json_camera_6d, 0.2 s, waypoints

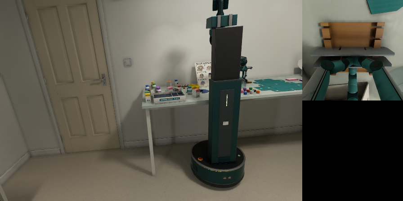R 1077 -259 2066, 9 95 31, -57 31 -76, 0, tips 0 -6 151, 6 3 152, -9 5 153. Base. Camera 1396, -9 -95 -31
{"arm": {"position": [1.077, -0.259, 2.066], "rotation": [0.814, 0.112, -0.570, -0.574, 0.305, -0.760], "gripper": 0.000, "thumb": [0.000, -0.006, 0.151], "index": [0.006, 0.003, 0.152], "middle": [-0.009, 0.005, 0.153]}, "base": [0.000, 0.000, 0.000]}

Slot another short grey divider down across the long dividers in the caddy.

{"arm": {"position": [1.072, -0.282, 2.055], "rotation": [0.820, 0.116, -0.561, -0.566, 0.313, -0.763], "gripper": 0.035, "thumb": [0.000, 0.019, 0.133], "index": [-0.025, -0.014, 0.123], "middle": [0.027, -0.016, 0.121]}, "base": [0.000, 0.000, 0.000]}
